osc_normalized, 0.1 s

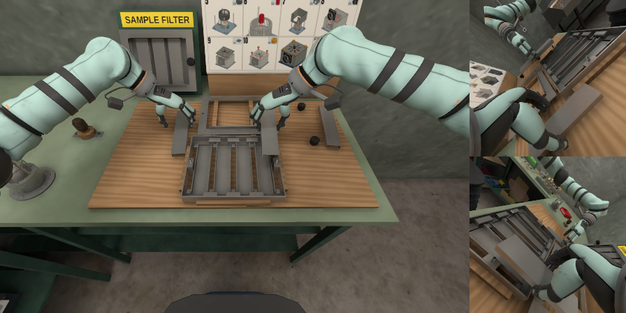R 546 -87 85, 1 0 -100, 6 100 0, 34, tips 13 16 104, 18 62 105, 3 63 105. L 594 161 50, 0 0 -100, -9 100 0, 58, tips 12 -4 104, 18 -74 106, 3 -74 105. Base. Head 0 40. Camera 190 0 423, 61 0 -79, 0 -100 0

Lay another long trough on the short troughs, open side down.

[-0.109, 0.122, -0.001, -0.004, 0.004, 0.017, 0.52, 0.000, 0.000, 0.000, 0.000, 0.000, 0.000, 0.000, 0.000, 0.000, -0.002, -0.002, -0.003, -0.001, 0.002, 0.006, -0.43, 0.000, 0.000, 0.000, 0.000, 0.000, 0.000, 0.000, 0.000, 0.000, 0.000, 0.000, 0.000, 0.000, 0.000]
